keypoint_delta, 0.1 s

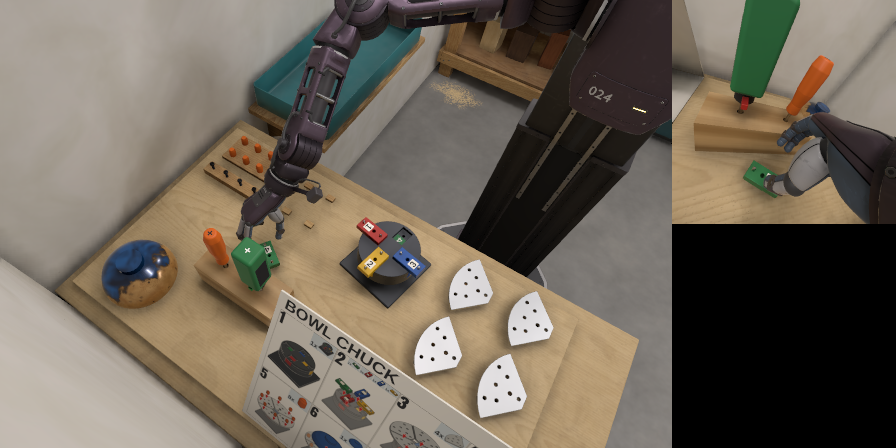R -128 760 416, 5 97 -24, -91 -6 -41, 40, tips 13 13 105, 20 65 105, 6 65 105, -8 34 55, -18 33 50. Base. Camera 854, 1 86 51, 100 -2 0

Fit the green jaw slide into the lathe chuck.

R500517499502501500493499498t500500500i500500500r500500500l501500499 B500500500
